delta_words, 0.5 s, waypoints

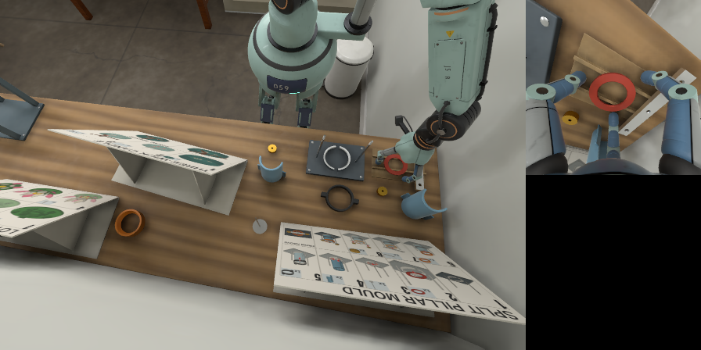R 379 711 284, 0 100 0, 99 0 -16, 88, tips 0 -52 147, 45 26 147, -45 26 147. Base. Camera 731, -5 94 34, 100 6 0

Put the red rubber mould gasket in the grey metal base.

R right 0 tipaway 0 close 27t500514500i489493500m512493500 B500500500
